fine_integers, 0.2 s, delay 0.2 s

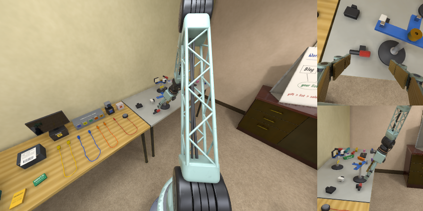R 663 -516 126, 46 -1 -89, -3 -100 0, 123. Camera 42 150 812, 57 -55 -61, -69 -72 0
66334,-51602,12633,30497,-415,7442,12267

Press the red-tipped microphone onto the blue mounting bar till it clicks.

69049,-47753,8797,30324,-373,8489,12266
